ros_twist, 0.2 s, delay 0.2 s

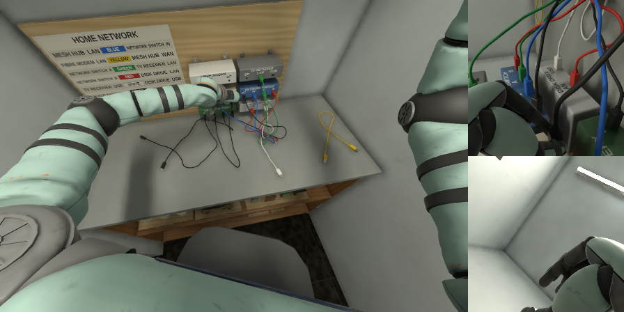R 474 -48 812, 60 71 37, -62 13 77, 16, tips 13 20 104, 12 60 105, 6 36 63. L 672 154 149, 66 28 -70, -39 92 0, 0, tips 13 -31 104, 13 -50 105, 6 -37 54. Base. Head 12 51. Camera 119 15 580, 53 13 -84, 20 -98 -2

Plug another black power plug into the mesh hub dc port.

right_twist: {linear: {x: 0.000, y: 0.000, z: 0.000}, angular: {x: 0.00, y: 0.00, z: 0.00}}
right_gripper: {position: 0.016}
right_thumb: {thumb_x: 0.000, thumb_y: 0.000, thumb_z: 0.000}
right_index: {index_x: 0.000, index_y: 0.000, index_z: 0.000}
right_middle: {middle_x: 0.000, middle_y: 0.000, middle_z: 0.000}
left_twist: {linear: {x: 0.005, y: 0.002, z: 0.001}, angular: {x: 0.03, y: 0.06, z: 0.03}}
left_gripper: {position: 0.000}
left_thumb: {thumb_x: 0.000, thumb_y: 0.000, thumb_z: 0.000}
left_index: {index_x: 0.000, index_y: 0.000, index_z: 0.000}
left_middle: {middle_x: 0.000, middle_y: 0.000, middle_z: 0.000}
cmd_vel: {linear: {x: 0.000, y: 0.000}, angular: {z: 0.00}}
head: {pan: 0.00, tilt: 0.00}
